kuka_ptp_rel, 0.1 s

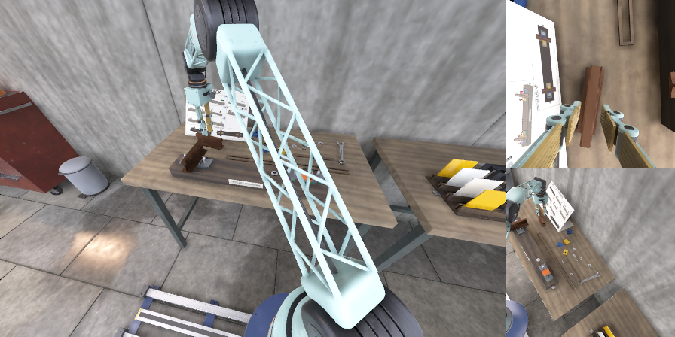R joints -8 49 63 0 68 -39, 993 135 109, 0 0 -100, -73 68 0, 41. Torso joints 10. Base. Head -20 42. Camera 59 182 597, 70 -25 -66, -34 -94 0

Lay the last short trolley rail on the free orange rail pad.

PTP_REL {A1 0.01, A2 0.16, A3 0.18, A4 0.00, A5 -0.32, A6 0.00}
